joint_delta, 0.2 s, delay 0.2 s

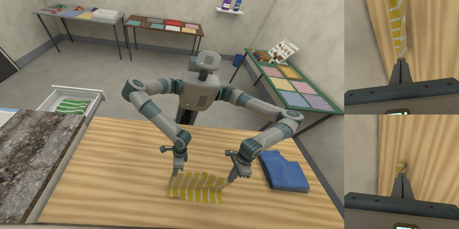R joints 123 27 -120 96 -79 65 -27, 699 -138 995, 33 1 -94, -94 -2 -33, 2. L joints 114 35 -105 98 92 -78 -27, 694 184 994, 32 1 -95, -95 -1 -32, 2. Torso joints 592. Base. Camera 897 -217 1752, -63 3 -77, -9 99 11

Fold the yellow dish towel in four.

R509508479556480475546498 L501517486559481516545498 B500500500
